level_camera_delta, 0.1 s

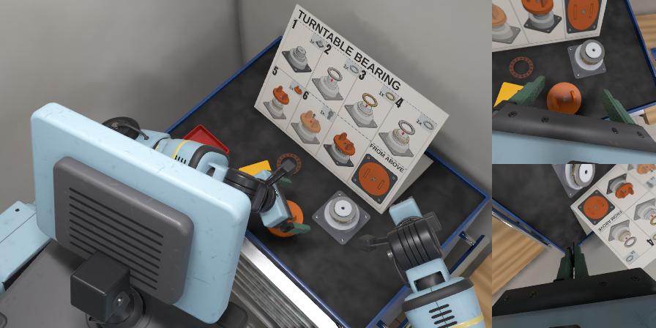R 267 1137 440, 22 82 53, -42 -41 81, 5. L 37 1244 520, 54 82 18, 32 0 -95, 106. Base. Camera 1332, -5 89 45, 100 6 0

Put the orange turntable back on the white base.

R500500500500500500496 L473512498500499501500
